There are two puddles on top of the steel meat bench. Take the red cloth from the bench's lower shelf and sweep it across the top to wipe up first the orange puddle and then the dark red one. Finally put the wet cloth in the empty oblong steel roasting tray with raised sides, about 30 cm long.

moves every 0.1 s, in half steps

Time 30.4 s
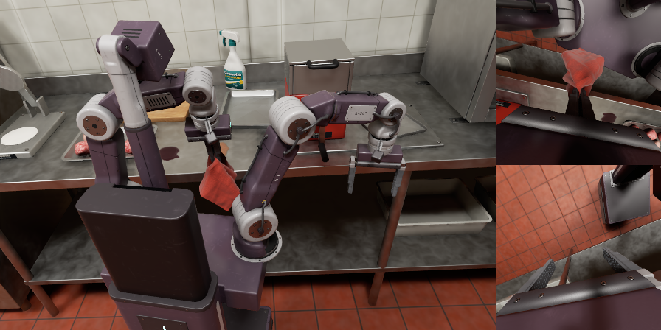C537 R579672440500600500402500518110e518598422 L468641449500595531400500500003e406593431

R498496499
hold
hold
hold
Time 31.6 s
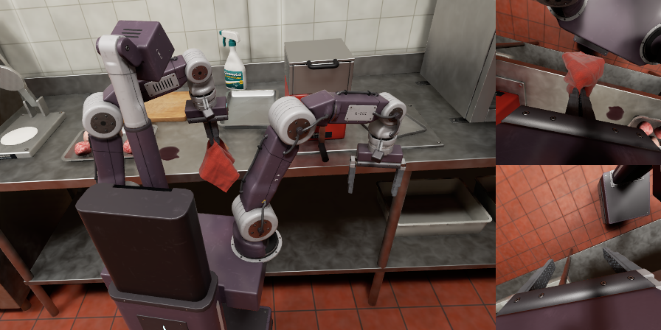C537 R579672440500600500402500518110e518598422 L465640472504598522400504500003e406593433

L486496606491502496500
L488496607491502496500
L488500607492500495500
L486508598493500496500
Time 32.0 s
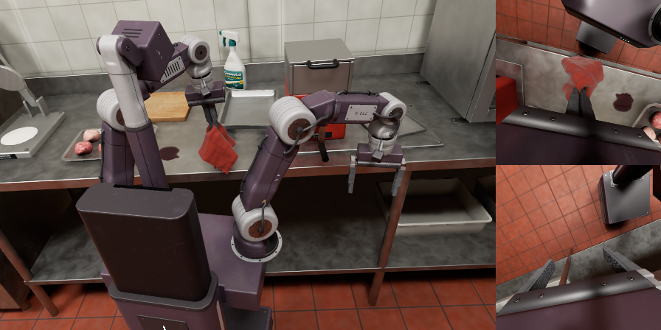C537 R579672440500600500402500518110e518598422 L463640493507599514400507500003e413594442

L488520588495500497500
L491542568497500498500
L494562549498500499500
L494578532
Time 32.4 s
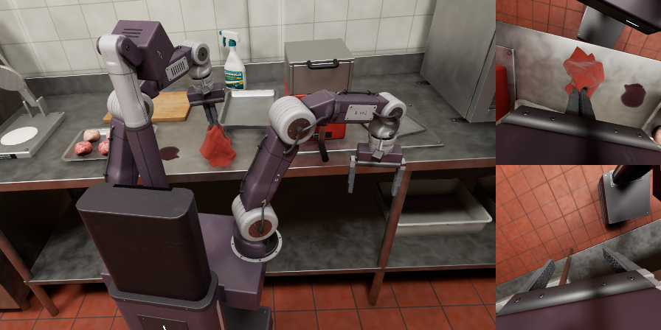C537 R579672440500600500402500518110e518598422 L461650507509599510400509500003e417597451

L496588521
L496586514
L498578511
L497562508
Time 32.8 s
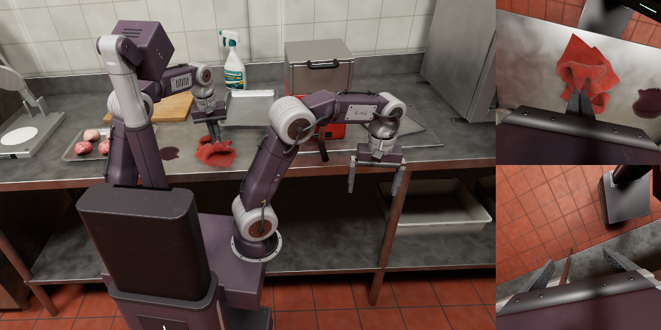C537 R579672440500600500402500518110e518598422 L461668510508599510400508500003e416597452

L498546503
L497528501
L498516499
hold
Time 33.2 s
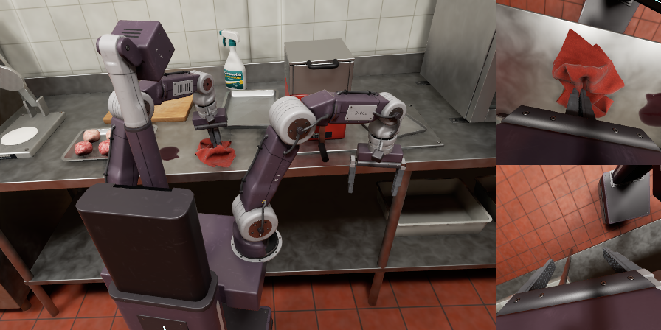C537 R579672440500600500402500518110e518598422 L461673510509599511400509500003e417598453

hold
hold
L496504495
L495504492
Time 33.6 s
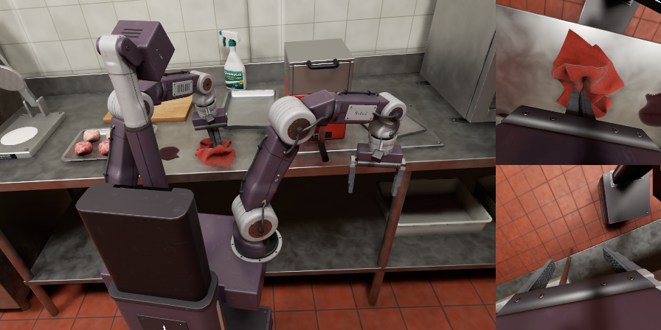C537 R579672440500600500402500518110e518598422 L461673510509599511400509500003e416598452

L500504486
L509504482
L520504494
L525504514
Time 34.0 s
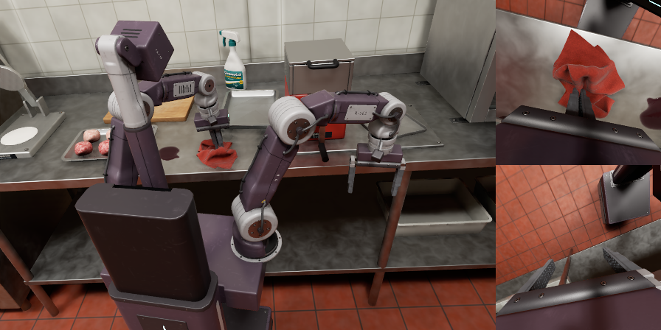C537 R579672440500600500402500518110e518598422 L464673508508599511400508500003e417598452

L514504533
L496506543
L471504536500500500500
L454504520
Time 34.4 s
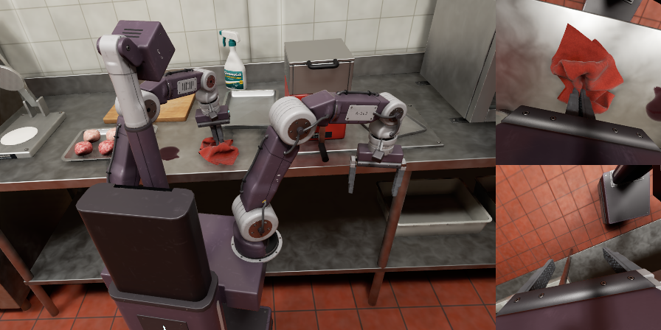C537 R579672440500600500402500518110e518598422 L462673515508599511400508500003e419600457

L449504493
L457504467
L476504446
L500504438
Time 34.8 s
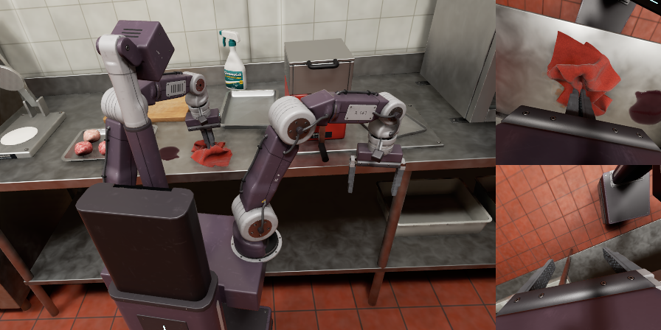C537 R579672440500600500402500518110e518598422 L455673508509599512400509500003e413596450

L528504447
L547504464
L558504495
L557504526
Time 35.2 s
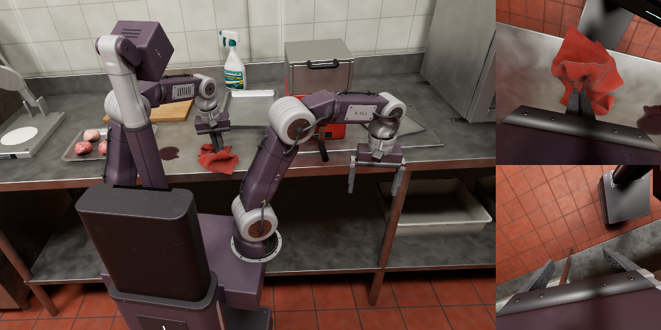C537 R579672440500600500402500518110e518598422 L465673504508599511400508500003e416596449

L539504554
L516504570
L485504574
L459504566
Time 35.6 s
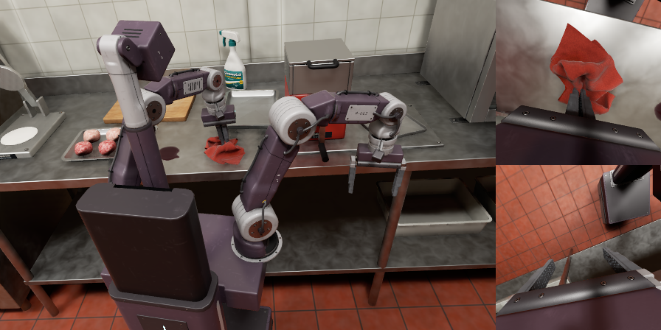C537 R579672440500600500402500518110e518598422 L467673517508599510400508500003e422602459

L438504540
L427504509
L428504475
L441504447
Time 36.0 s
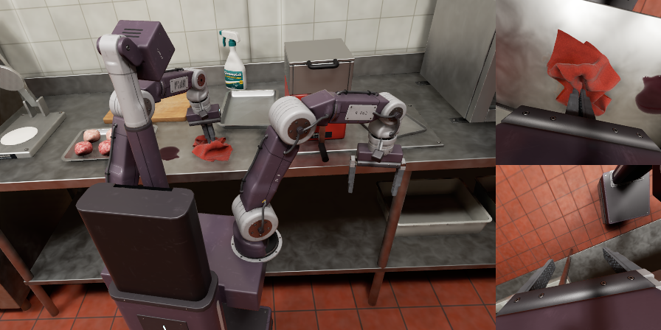C537 R579672440500600500402500518110e518598422 L454673517509599511400509500003e416599457

L466504428
L490504420
L519504424
L541504434
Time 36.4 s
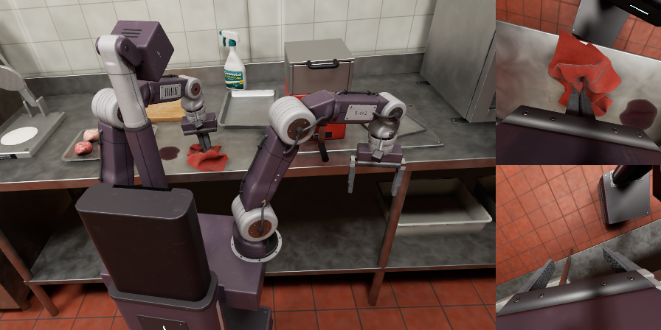C537 R579672440500600500402500518110e518598422 L454673502508599512400508500003e410594445

L561504458
L572504485
L572504518
L562504543
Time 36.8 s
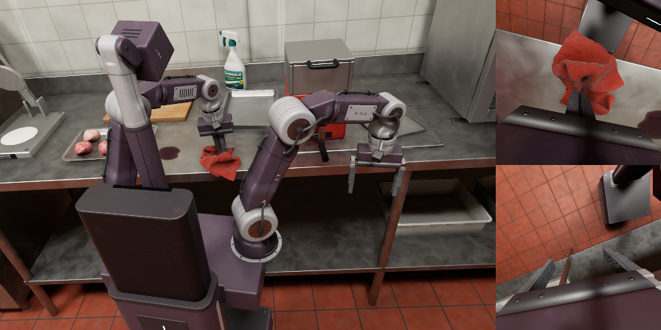C537 R579672440500600500402500518110e518598422 L468673501507599511400507500003e417596448

L542504561
L520504568
L493504555
L469504532
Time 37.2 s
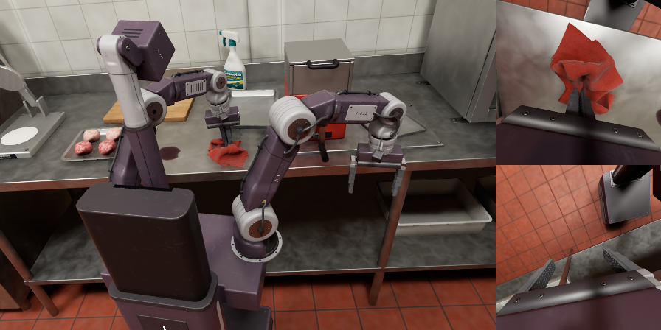C537 R579672440500600500402500518110e518598422 L470673512508599510400508500003e423601457

L456504502
L448504480
L443504470
L443504470
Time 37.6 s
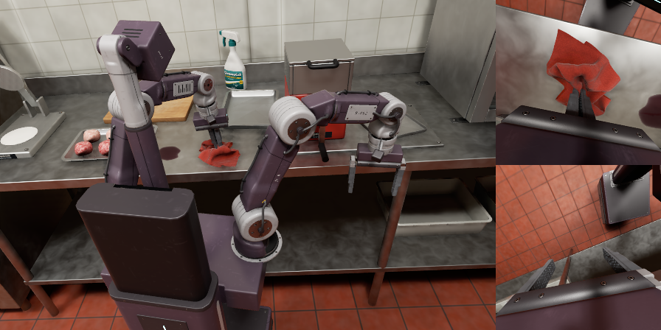C537 R579672440500600500402500518110e518598422 L460673509509599511400509500003e417598452

L442504479
L439502491
L441498507
L447488515
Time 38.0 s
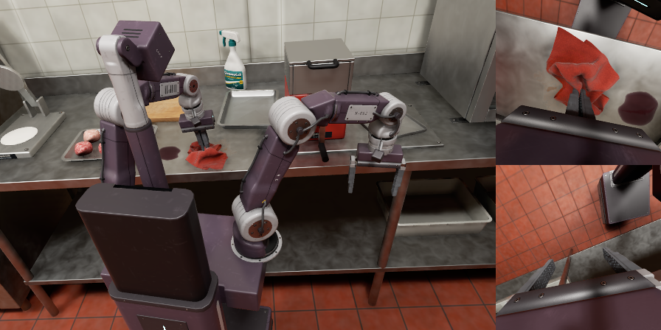C537 R579672440500600500402500518110e518598422 L449673508509599511400509500003e410595447

L463458516
L481424511501500503500
L492402505
L494392501
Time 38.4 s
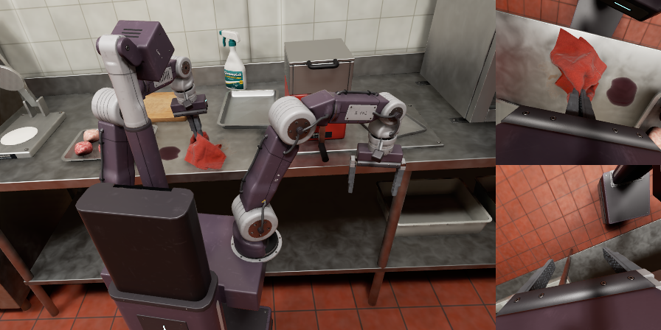C537 R579672440500600500402500518110e518598422 L445656510508599511400508500003e409595447

L493388500501500503500
L486396500
L461420501501500503500
L430444502502498504500
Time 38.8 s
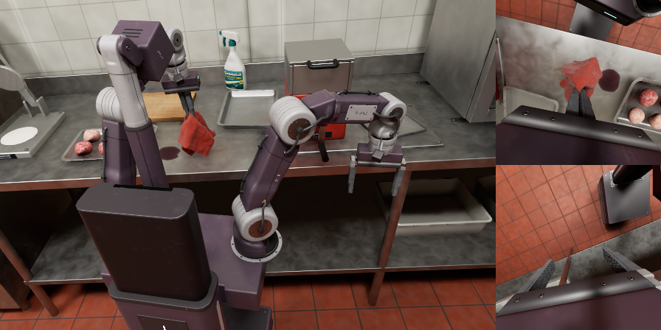C537 R579672440500600500402500518110e518598422 L440637510506599512400506501003e410596450

L402464503502498504500
L395476503501500506500
L411484501
L437490502
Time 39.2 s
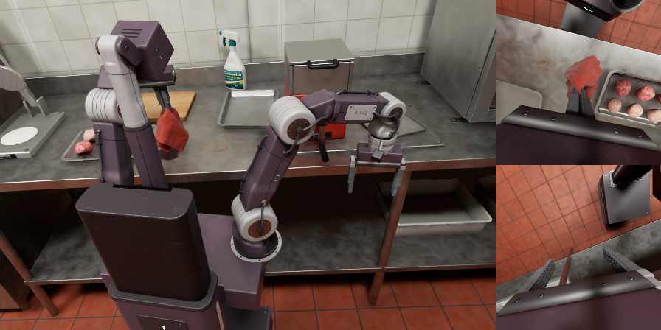C537 R579672440500600500402500518110e518598422 L421633511504599513400504500003e405595448

L467494500501500503500
L488498500
hold
hold
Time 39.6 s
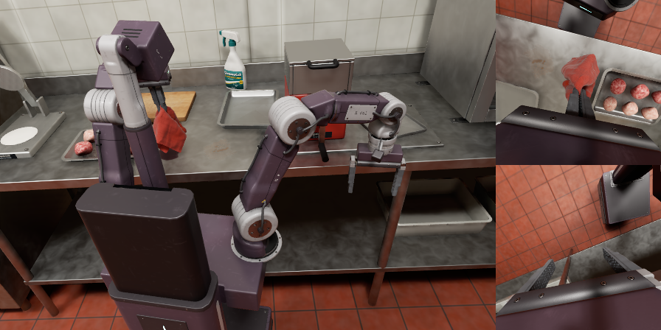C537 R579672440500600500402500518110e518598422 L419632511503599513400503501003e404594447

hold
hold
hold
hold
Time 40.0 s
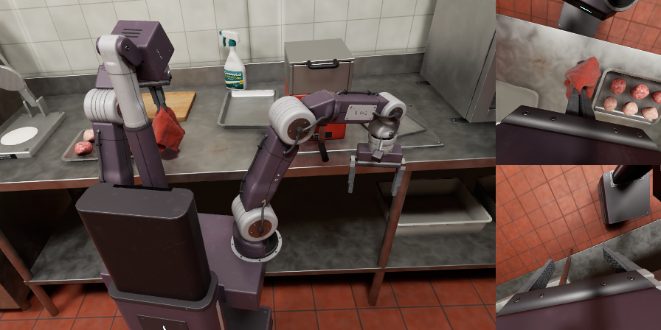C537 R579672440500600500402500518110e518598422 L419632511503599513400503500003e404594447

hold
hold
hold
hold
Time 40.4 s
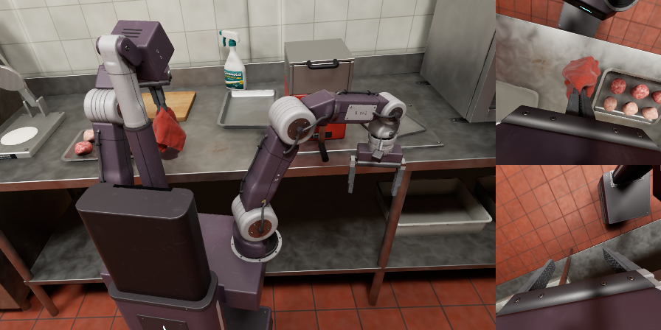C537 R579672440500600500402500518110e518598422 L419632511503599513400503500003e404594447

hold
hold
hold
hold
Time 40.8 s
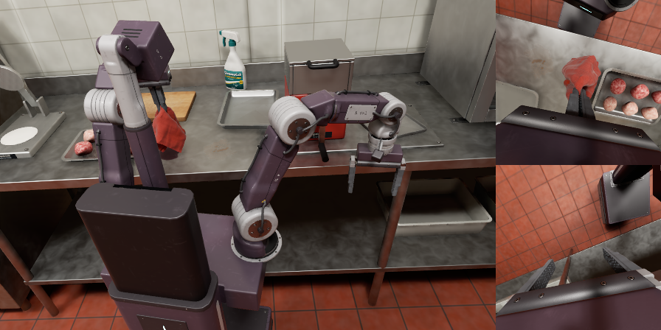C537 R579672440500600500402500518110e518598422 L419632511503599513400503500003e404594447

hold
hold
hold
hold
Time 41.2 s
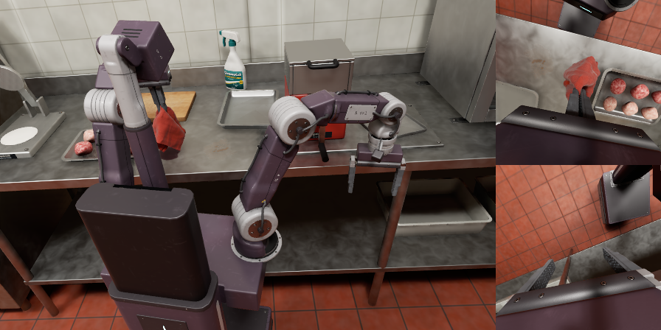C537 R579672440500600500402500518110e518598422 L419632511503599513400503500003e404594447

hold
hold
hold
hold
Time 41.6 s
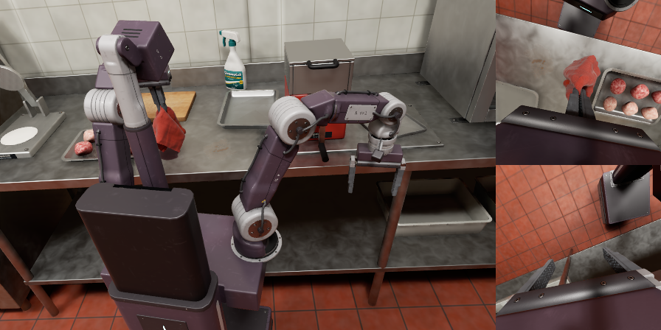C537 R579672440500600500402500518110e518598422 L419632511503599513400503500003e404594447

hold
hold
hold
hold
